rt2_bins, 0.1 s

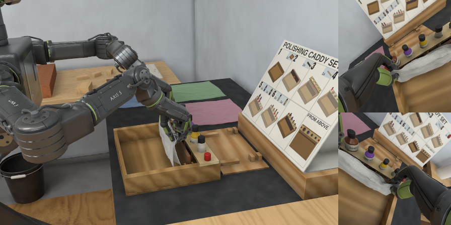R 514 -275 129, -1 6 -100, 100 4 -1, 0, tips 15 39 123, 24 53 125, 6 55 124, -10 43 56, -22 41 51. L 513 -70 130, 0 -5 -100, -100 -2 0, 0, tips 15 -41 123, 24 -54 126, 6 -55 123, -10 -43 56, -22 -42 51. Base. Camera 328 -1173 591, 17 91 -39, 98 -21 -5

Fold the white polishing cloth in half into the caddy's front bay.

0 127 128 126 128 128 128 255 128 128 128 128 128 128 128 128 128 128 128 128 128 128 128 127 128 126 128 128 128 255 128 128 128 128 128 128 128 128 128 128 128 128 128 128 128 128 128 128
